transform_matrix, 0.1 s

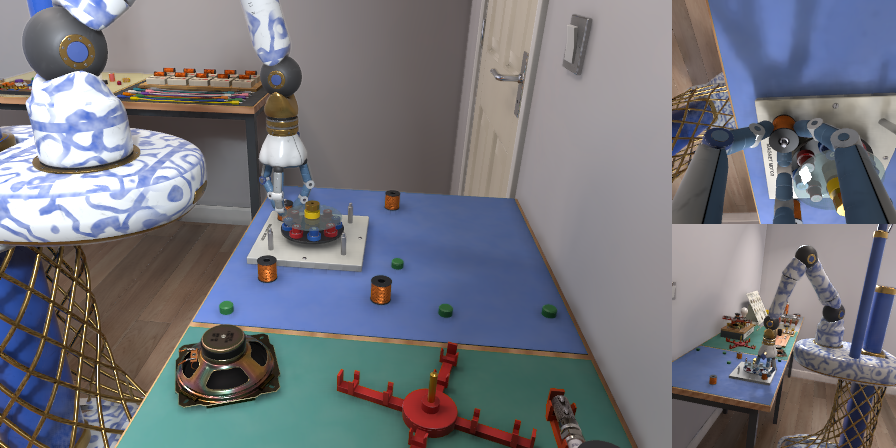R 341 183 43, 0 -1 -100, 84 -54 0, 26, tips 0 -22 146, 19 10 146, -17 10 146. Base. Camera 547 -768 471, -10 90 -44, 99 11 1
matrix: 0.536 0.844 -0.001 0.341 0.844 -0.536 -0.007 0.183 -0.006 0.003 -1.000 0.043; gripper: 0.026; thumb: 0.000 -0.022 0.146; index: 0.019 0.010 0.146; middle: -0.017 0.010 0.146
base: 0.000 0.000 0.000

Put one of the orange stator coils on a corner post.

matrix: 0.536 0.844 -0.001 0.341 0.844 -0.536 -0.007 0.183 -0.007 0.003 -1.000 0.043; gripper: 0.030; thumb: 0.000 -0.024 0.146; index: 0.021 0.012 0.146; middle: -0.019 0.012 0.147
